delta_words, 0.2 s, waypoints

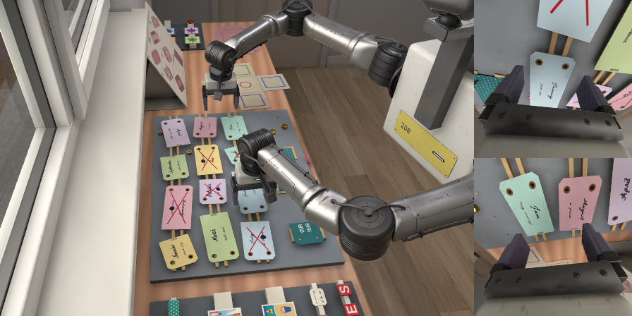R -29 780 1142, 0 100 0, -99 0 -13, 88. L 68 829 782, 0 100 0, -99 0 -17, 88. Base. Camera 894, 2 66 75, 100 -3 0

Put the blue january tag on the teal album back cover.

R right 0 L right 1 down 9 tipaway 0
